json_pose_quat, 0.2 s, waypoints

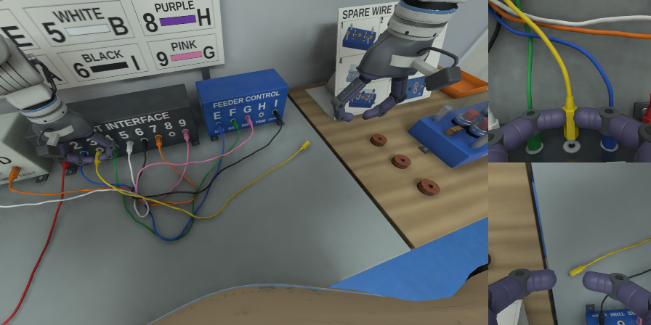R 346 -277 175, 0 0 -100, 0 100 0, 22, tips 0 -20 129, 0 19 130. L 451 297 40, 0 0 -100, -14 99 0, 5, tips 0 12 130, 0 -10 130. Base. Camera 108 -13 414, 59 -11 -80, -18 -98 0
{"right": {"position": [0.346, -0.277, 0.175], "rotation": [0.001, -0.001, 1.000, -0.002], "gripper": 0.022, "thumb": [0.000, -0.020, 0.129], "index": [0.000, 0.019, 0.130]}, "left": {"position": [0.451, 0.297, 0.040], "rotation": [0.001, 0.071, -0.998, 0.000], "gripper": 0.005, "thumb": [0.000, 0.012, 0.130], "index": [0.000, -0.010, 0.130]}, "base": [0.000, 0.000, 0.000]}

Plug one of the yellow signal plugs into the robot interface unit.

{"right": {"rotation": [0.000, -0.001, 1.000, -0.001], "thumb": [0.000, -0.020, 0.130], "index": [0.000, 0.020, 0.130]}, "left": {"position": [0.460, 0.298, 0.040], "rotation": [-0.001, 0.071, -0.998, 0.001], "gripper": 0.000, "thumb": [0.000, -0.005, 0.117], "index": [0.000, 0.016, 0.109]}}
